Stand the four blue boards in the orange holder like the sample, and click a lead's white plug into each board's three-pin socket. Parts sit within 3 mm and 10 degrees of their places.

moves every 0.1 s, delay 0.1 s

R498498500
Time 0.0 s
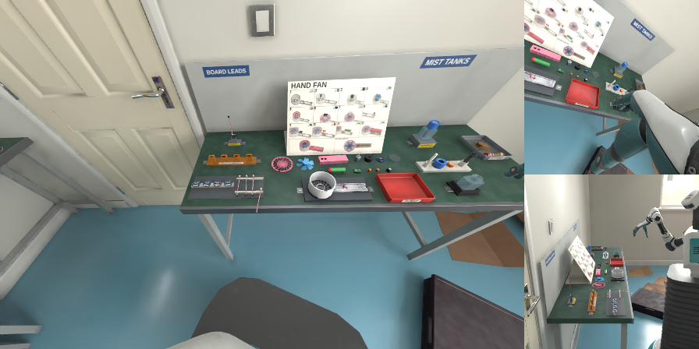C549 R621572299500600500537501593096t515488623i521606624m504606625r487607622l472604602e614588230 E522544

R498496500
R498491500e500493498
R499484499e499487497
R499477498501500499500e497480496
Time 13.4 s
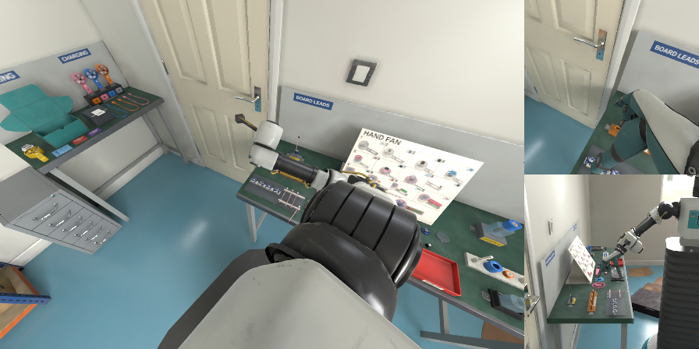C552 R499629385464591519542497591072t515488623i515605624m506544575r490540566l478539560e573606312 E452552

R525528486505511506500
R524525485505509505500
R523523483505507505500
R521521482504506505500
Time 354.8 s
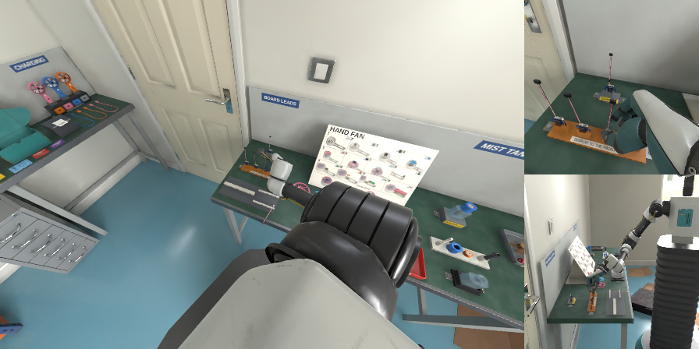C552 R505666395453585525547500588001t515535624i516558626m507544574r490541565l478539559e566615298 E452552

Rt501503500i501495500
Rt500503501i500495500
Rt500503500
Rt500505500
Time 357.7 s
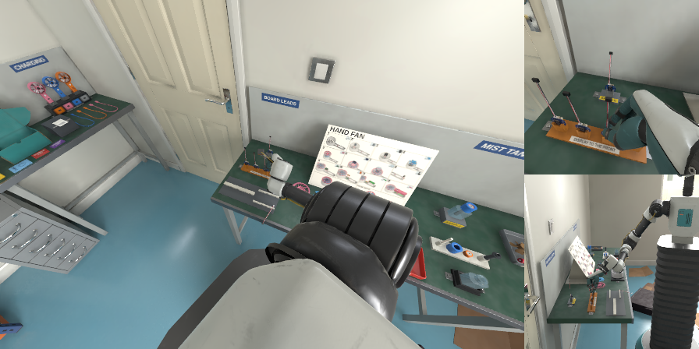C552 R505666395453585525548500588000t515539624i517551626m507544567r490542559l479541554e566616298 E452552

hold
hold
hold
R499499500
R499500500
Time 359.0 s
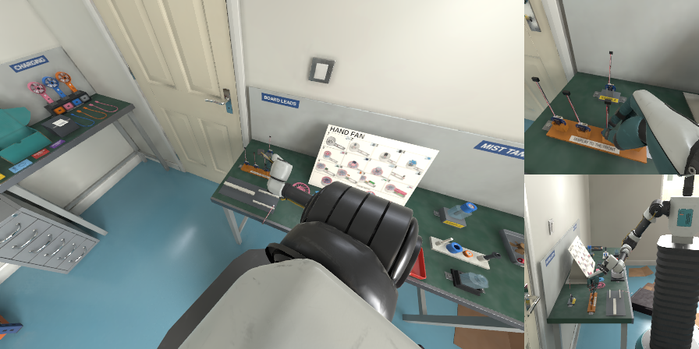C552 R505667395453585526547500588000t515539624i517551625m507544568r490541560l478540554e566616297 E452552

Rt500502499i500498499
Rt500501500i500501500m500500499r500500499l500501500
Rt500498500i500502501
Rt500496500i499505501
Rt500493500i498511501m500500502r500500502l500500501
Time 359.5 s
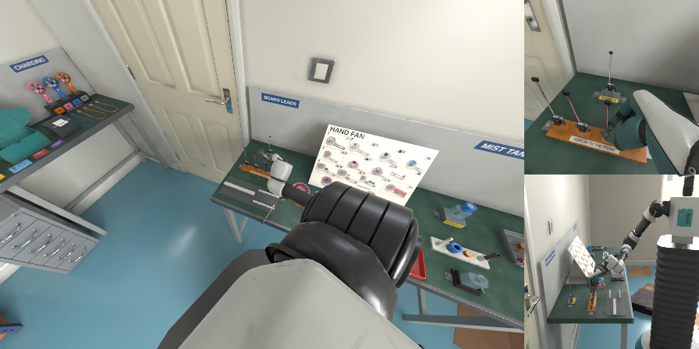C552 R505667395453585525547500588000t515537625i517551626m507544567r490541560l478541554e566616297 E452552

Rt500495500i498512500m500499504l501498503
Rt500500499i499511499m500500505
Rt500502500i500503498m500500504r500500502l501499503
Ri500499500
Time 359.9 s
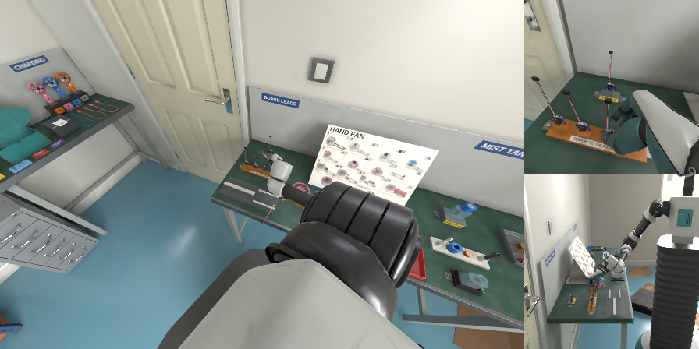C552 R505667395453585525547500588005t515533624i515561625m507544572r490541562l479539557e566616297 E452552

Rm500500502r500500502l500500502
Rr500500502
hold
Rr500499501
Rr500499501
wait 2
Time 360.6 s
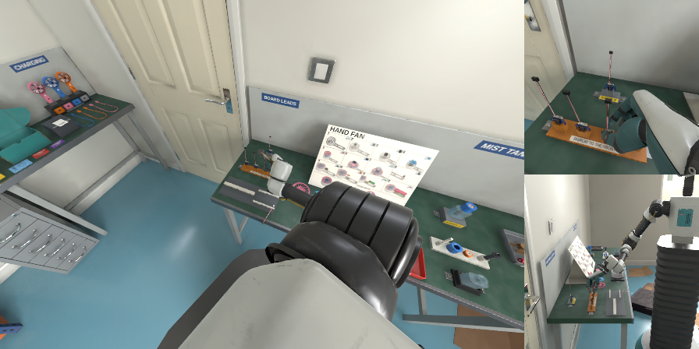C552 R505667395453585525547500588003t515534625i516559626m507544574r490540565l479539559e566616297 E452552

R499498499
R500496499499500499500
R502495497498500496500
R505493495497500493500
R506493492497498490500
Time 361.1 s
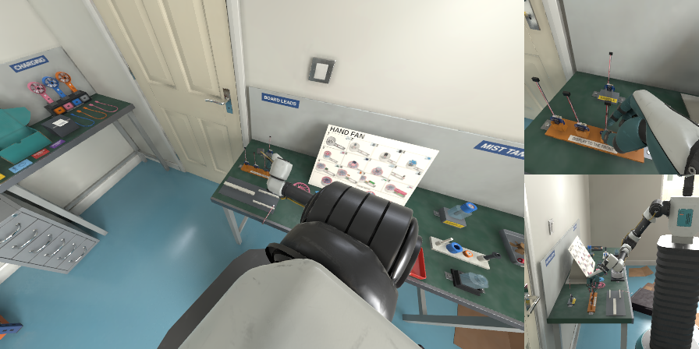C552 R506666394456587524548500588003t515534625i516559626m507544574r490540565l479539559e566615298 E452552

R506493488499495487500
R505494484502492485500
R504494481505490485500
R502494480506489485500
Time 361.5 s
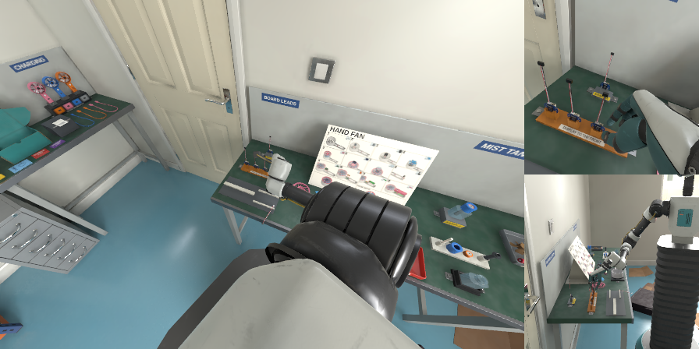C552 R510664389470593521540492591003t515534625i516559626m507544574r490540565l479539559e568614297 E452552

R502495479506489485500
R501496479506489485500
R501497480506489484500
R501497480505489485500
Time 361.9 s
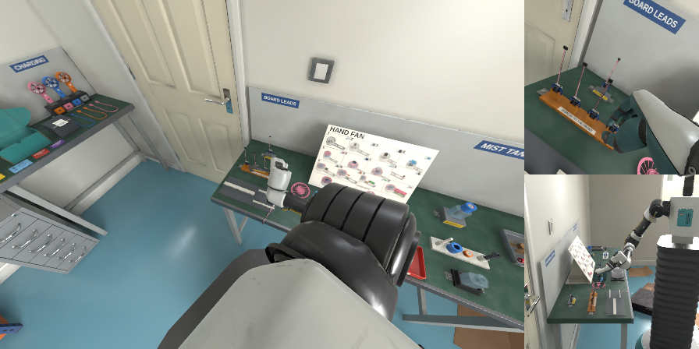C552 R511662381487596526522477595003t515534625i516559626m507544574r490540565l479539559e571616290 E452552

R501497480505489485500
R500498479506489485500
R499500479506490484500
R499501480506490484500
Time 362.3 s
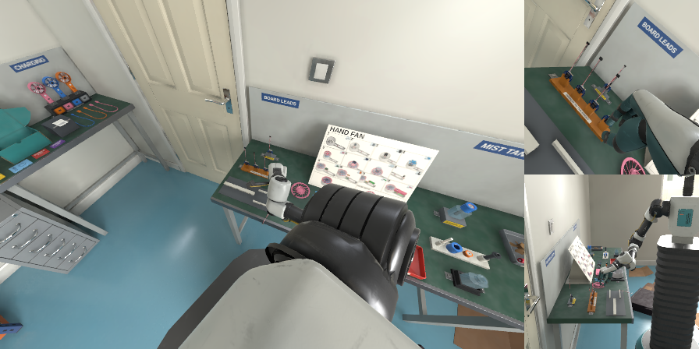C552 R513662373503594533501467594003t515534625i516559626m507544574r490540565l479539559e571617282 E452552

R499501480505490484500
R499502480505490484500
R498503480505490485500
R498504480505490485500
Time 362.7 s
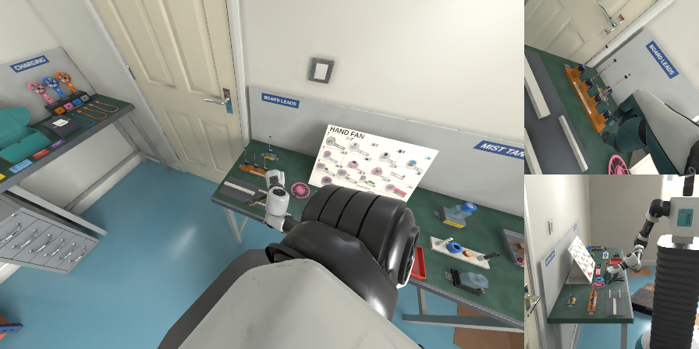C552 R513663365520588543478462590003t515534625i516559626m507544574r490540565l479539559e568620269 E452552

R497505481505490484500
R497505481505490484500
R497506481505490484500
R497507481505490484500
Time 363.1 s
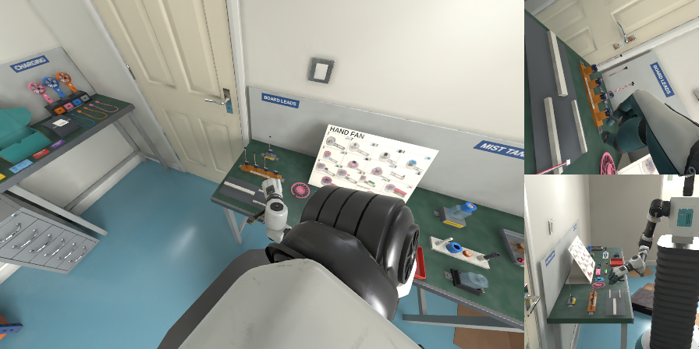C552 R513665357533579552457463582003t515534625i516559626m507544574r490540565l479539559e566621260 E452552

R496508482505490484500
R495508482505490484500
R495509483505490484500
R495510483504490483500
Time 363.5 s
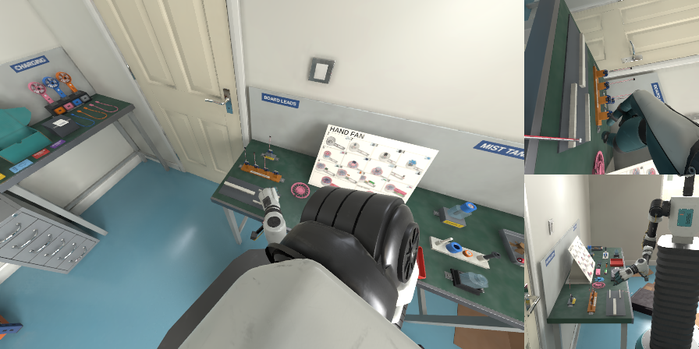C552 R512667351540568561441468574003t515534625i516559626m507544574r490540565l479539559e565621254 E452552

R495510483504490483500
R495510483504490484500
R495511484504490484500
R495512485504491485500
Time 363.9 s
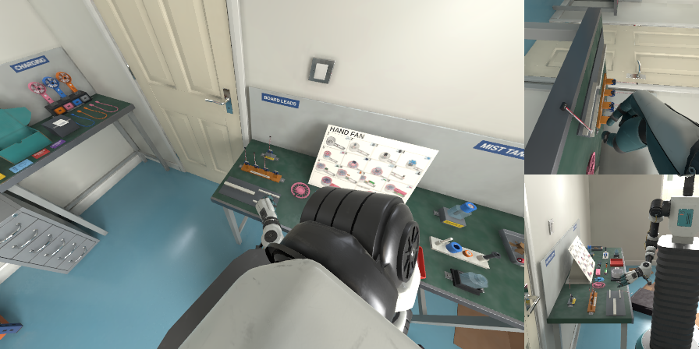C552 R511671345545554571425480563003t515534625i516559626m507544574r490540565l479539559e564620249 E452552

R495512487503492487500
R496511490502494490500
R498508495501496494500
R499505499
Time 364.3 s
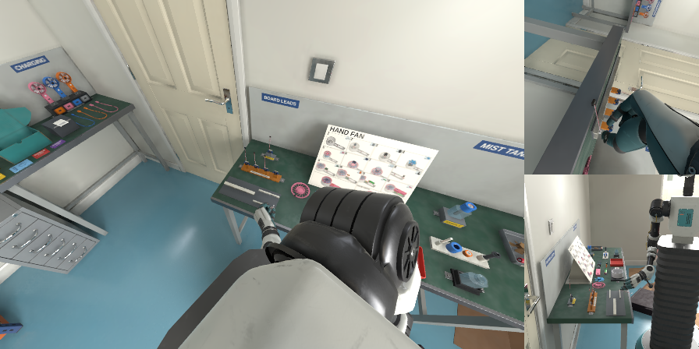C552 R510676340546542578417491555003t515534625i516559626m507544574r490540565l479539559e563620246 E452552

hold
hold
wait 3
R499500499
R498502499
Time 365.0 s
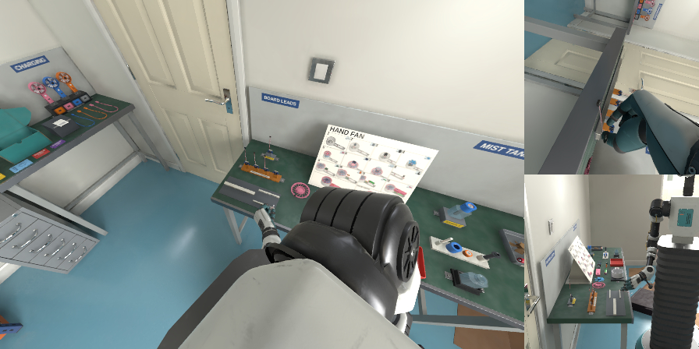C552 R510677340546542578416491554003t515534625i516559626m507544574r490540565l479539559e563620247 E452552

R498504500
R498504500
R499504500
R499503500
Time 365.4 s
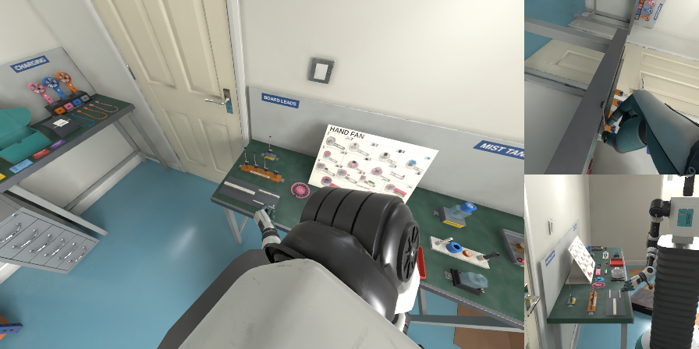C552 R509678340546542578416491554003t515534625i516559626m507544574r490540565l479539559e562620247 E452552

R499502500
R498501500
hold
hold
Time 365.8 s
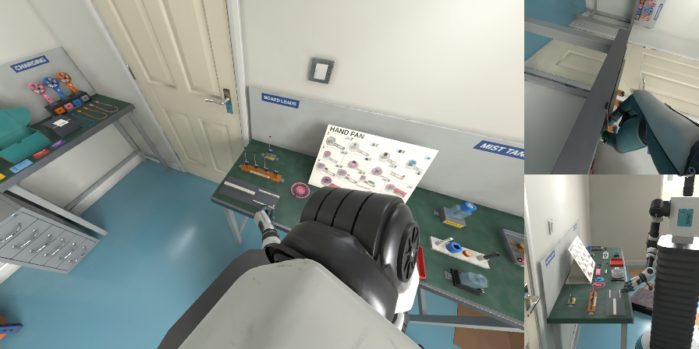C552 R510680340546542578416491554003t515534625i516559626m507544574r490540565l479539559e562621247 E452552

R499499500
hold
Rt501501500
hold
Rt501501499
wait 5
R498499501t501500501
hold
hold
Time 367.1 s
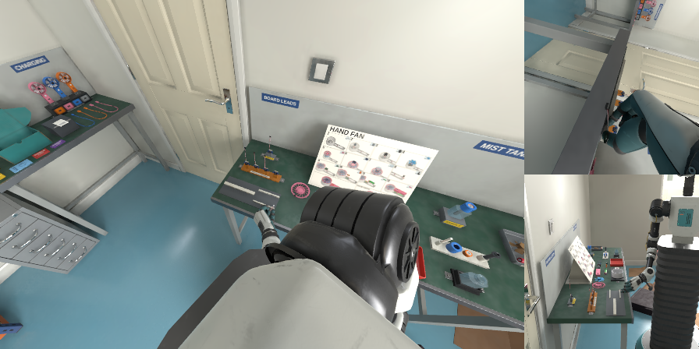C552 R509680340546542578416491554003t515534624i516559626m507544574r490540565l479539559e562621248 E452552

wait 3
R499498500
hold
hold
R499499500
hold
Rt501500499
hold
hold
